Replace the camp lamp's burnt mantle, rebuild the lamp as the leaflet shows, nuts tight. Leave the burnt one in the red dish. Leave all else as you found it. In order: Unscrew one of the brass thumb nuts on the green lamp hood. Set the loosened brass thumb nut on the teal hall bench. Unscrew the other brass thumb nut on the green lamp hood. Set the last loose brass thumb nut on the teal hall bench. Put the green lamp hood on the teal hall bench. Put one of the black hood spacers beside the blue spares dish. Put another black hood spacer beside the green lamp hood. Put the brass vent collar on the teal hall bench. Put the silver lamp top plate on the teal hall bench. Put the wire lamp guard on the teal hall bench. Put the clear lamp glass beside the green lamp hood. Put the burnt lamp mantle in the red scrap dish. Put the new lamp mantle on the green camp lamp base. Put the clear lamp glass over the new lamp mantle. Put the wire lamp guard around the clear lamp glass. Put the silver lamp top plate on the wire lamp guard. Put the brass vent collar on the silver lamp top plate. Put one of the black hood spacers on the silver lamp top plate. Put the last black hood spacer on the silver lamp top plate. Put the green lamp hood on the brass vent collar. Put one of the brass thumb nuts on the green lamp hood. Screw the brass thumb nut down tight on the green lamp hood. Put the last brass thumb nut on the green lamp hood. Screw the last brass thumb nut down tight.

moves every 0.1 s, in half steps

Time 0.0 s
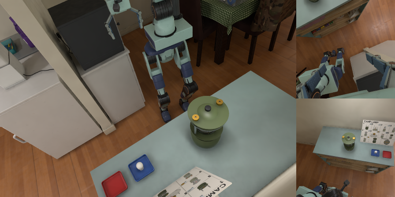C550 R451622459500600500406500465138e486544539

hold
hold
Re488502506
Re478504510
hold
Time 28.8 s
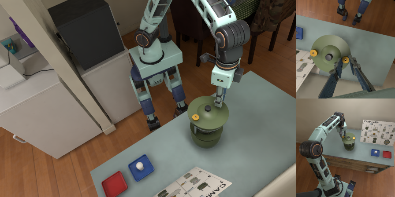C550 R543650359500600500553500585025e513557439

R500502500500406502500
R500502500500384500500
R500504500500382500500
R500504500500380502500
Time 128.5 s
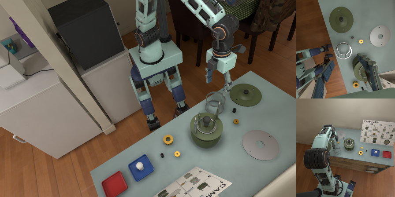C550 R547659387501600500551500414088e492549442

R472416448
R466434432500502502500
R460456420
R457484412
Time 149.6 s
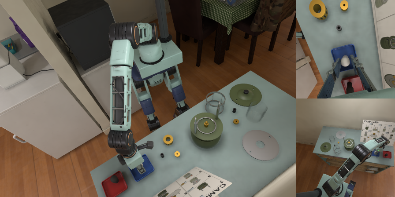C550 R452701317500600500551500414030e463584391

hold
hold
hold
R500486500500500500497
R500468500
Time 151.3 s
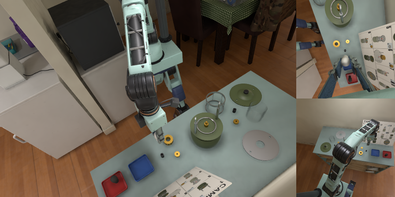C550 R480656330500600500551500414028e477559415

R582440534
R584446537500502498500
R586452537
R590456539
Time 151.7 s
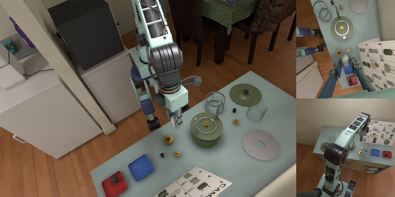C550 R501642339500600499550499414028e482554424

R592470539
R592488541
R584510537
R572532528
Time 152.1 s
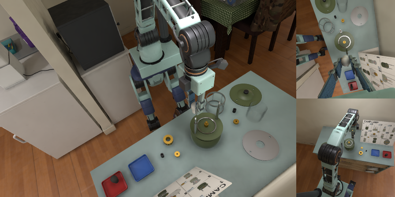C550 R518638347500600500550500414028e487553428

R558558522
R544578518
R528586512
R514580504
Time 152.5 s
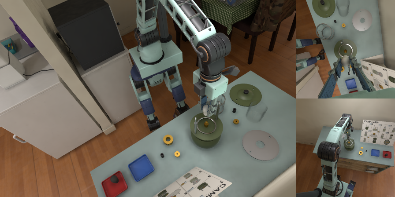C550 R530654352500600500550500414028e491555425

R506560502
R502536500
R500516502
hold
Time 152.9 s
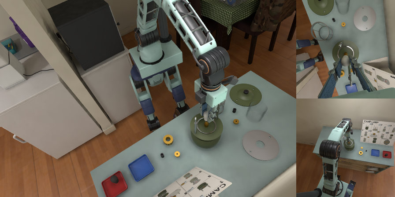C550 R530663352500600500550500414028e492557423

hold
hold
hold
R500514500500498500500
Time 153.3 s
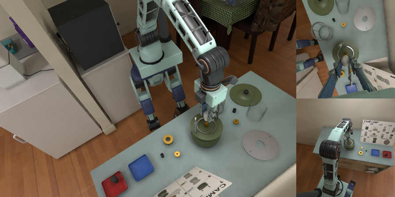C550 R530663352500600500550500414028e492556423

R500528500
R500536498
R500534500
R500528500
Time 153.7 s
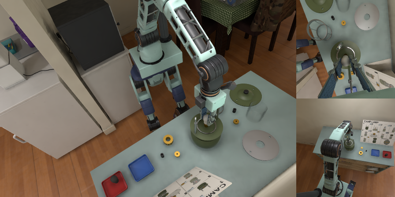C550 R530670352500600500551500414028e493558420

R500518500e510504498
R500510500
R500506500
hold
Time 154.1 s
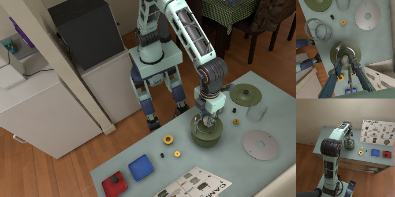C550 R530673352500600500551500414028e494559420

R500502500
hold
hold
R500502500500500500518
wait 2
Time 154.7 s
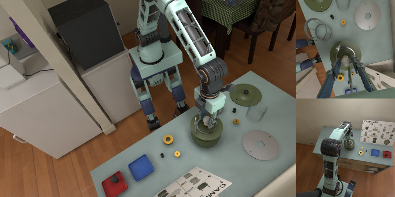C550 R530673352500600500551500414046e494559420

hold
R500492500
R500478500
R500454500
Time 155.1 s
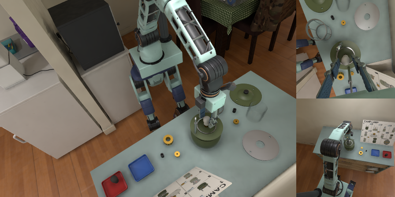C550 R530670352500600500551500414046e494558420

R500426502
R506412504500500500540
R516414506500500500540
R534428510500500500540
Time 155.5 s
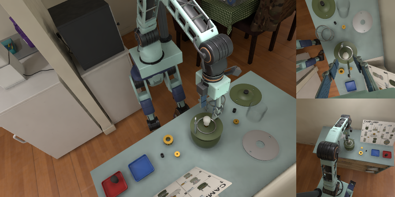C550 R533652353500600499551499414062e492555426

R552446516
R570470522
R588490527
R596510531
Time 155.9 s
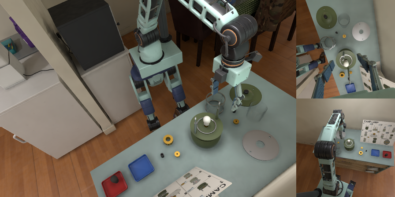C550 R549646358500600500551500414087e496555427

R598526531500502500500
R596538531
R592546529
R588554527
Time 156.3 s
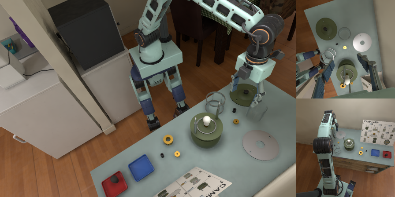C550 R569655365499600500550500413087e507561425

R584560527
R580566524
R576572524
R564578520
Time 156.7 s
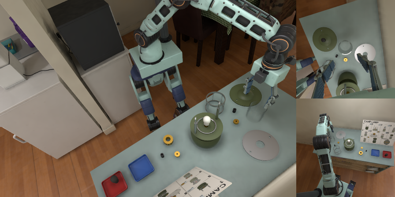C550 R586670371499600500550501414087e519570421

R548576514
R530564510
R514544504
R504524502
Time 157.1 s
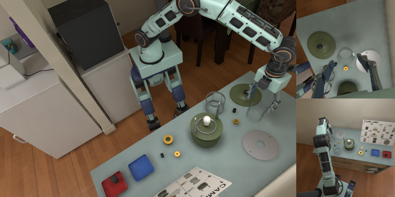C550 R592682373499600500550500413087e525577419

R500510500
hold
hold
R500508500e506502504
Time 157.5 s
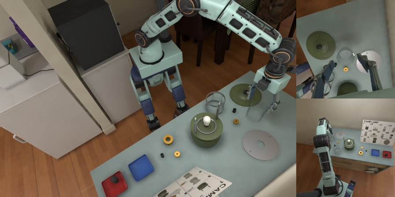C550 R592683373500600500550500413087e525577419

R500522502
R502538502
R502546500
R500542500
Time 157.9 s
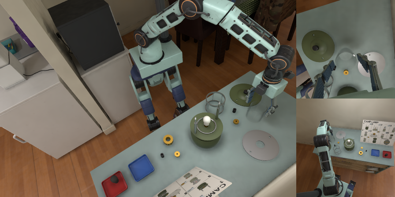C550 R592690373500600500550500413087e528580419

R500532500
R500520500
R500514500
hold
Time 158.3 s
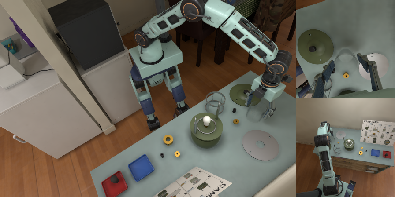C550 R592695373500600500550500413087e529582418

hold
R500500500500500500476
hold
hold
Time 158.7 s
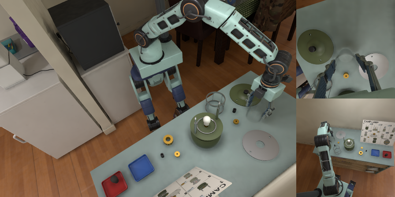C550 R592695373500600500550500413072e529582418

hold
hold
hold
hold
hold
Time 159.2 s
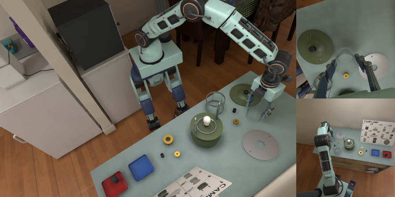C550 R592695373500600500550500413072e529582418

R498484500
R498464500
R496434498
R492412498
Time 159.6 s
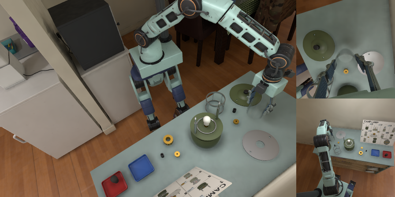C550 R591685373500600500550500413072e527579419

R486396494
R478394492
R468394490
R458398488
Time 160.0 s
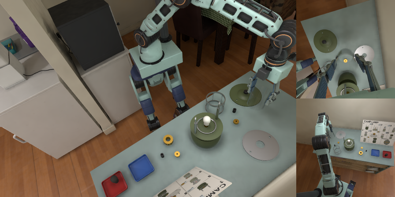C550 R587665371500600500550500414072e519570422

R448404484
R442410482
R432416478
R424422476
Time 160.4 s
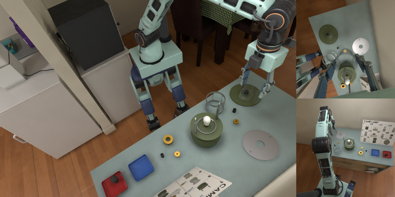C550 R574646367501600500550500414072e509561426

R416432473
R412440471
R406452469
R402464469
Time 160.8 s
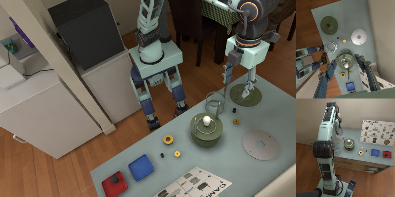C550 R553631360501600500550500414072e499555428

R398480469
R400492467
R418512472
R440528480
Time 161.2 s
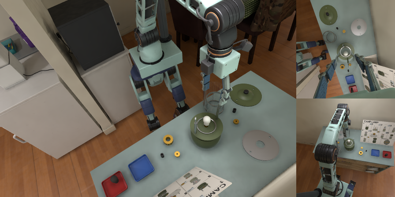C550 R533632353501600500550500414072e490553430

R468532490
R486526496
R496514500
hold
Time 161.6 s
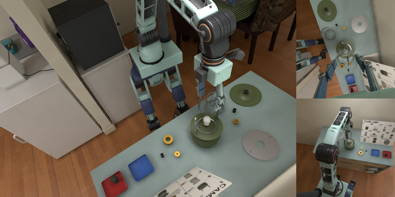C550 R530636352500600500550500414072e489552429

hold
hold
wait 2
R500512500
R502528500
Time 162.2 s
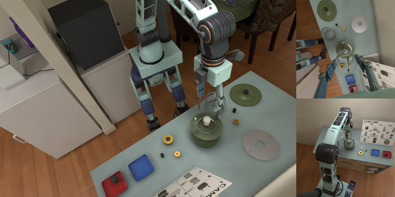C550 R530638352500600500550500414072e489553429

R502552500
R500568500e514510488
R500580500e516512484
R500582500
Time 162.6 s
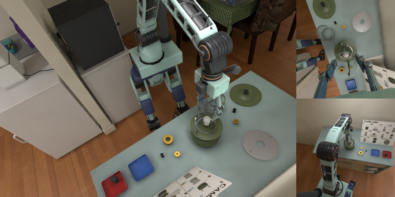C550 R531654352500600500550500414072e491554427

R498576498
R498566500500500500500
R500548500
R502534500
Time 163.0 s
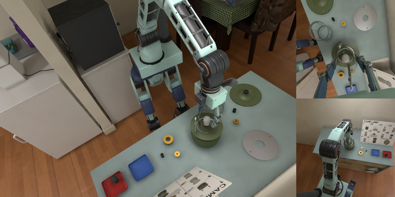C550 R530667352500600500550500414072e493557422

R500524500
R500518500
R500510500
R500504500
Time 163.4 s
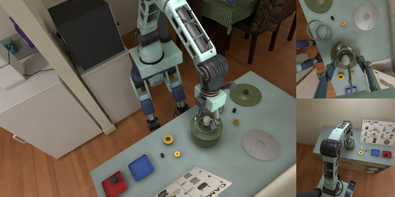C550 R530670352500600500550500413072e494558421

hold
hold
R500502500500500500516
hold
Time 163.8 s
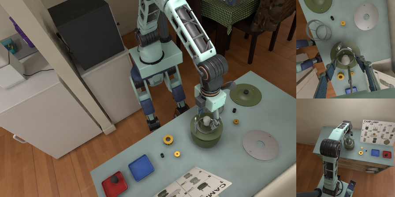C550 R530670352500600500550500414072e494558421

hold
hold
hold
hold
R500492500
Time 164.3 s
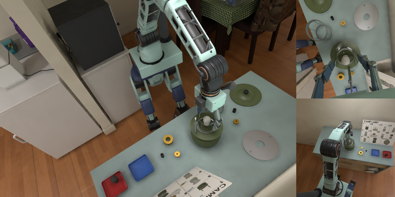C550 R530670352500600500550500414088e494558421

R500480500
R500460500
R500440502
R502432506500500500520
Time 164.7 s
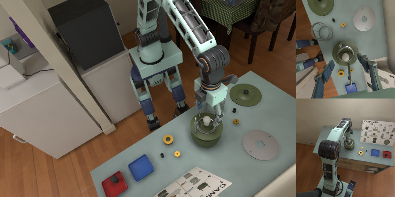C550 R531660352500600499550499414088e492556424

R506438514
R518446534
R530450560
R538460580
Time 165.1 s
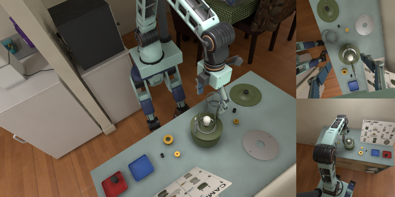C550 R535648362500600499550499414108e490552432

R541476586
R543500586
R540524580
R536548570
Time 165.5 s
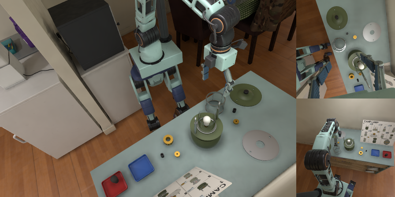C550 R544650380500600499550499414108e489548442

R530570560
R524588548
R518596532
R512596522502498498500
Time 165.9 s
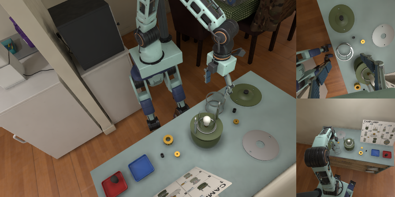C550 R548669389499600500550500414108e494550440

R506588512
R502570506
R502546502
R500524500
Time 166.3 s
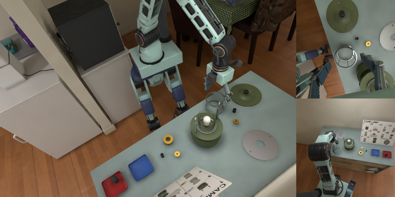C550 R549683391500600500551500414108e499553434

hold
R500502500
hold
hold
hold
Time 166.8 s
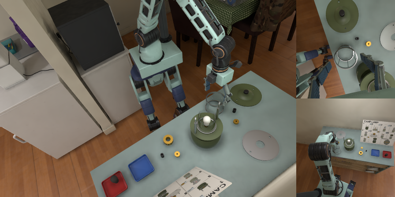C550 R549683391500600500551500414108e499554433

R500514502
R500528502
R500540502
R500542500
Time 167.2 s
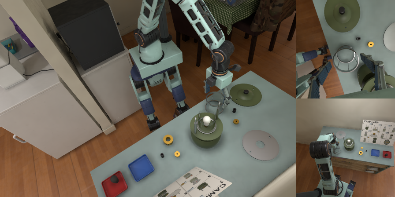C550 R549690391500600500551500414108e502555431

R500532500
R500518500
R500506500
hold
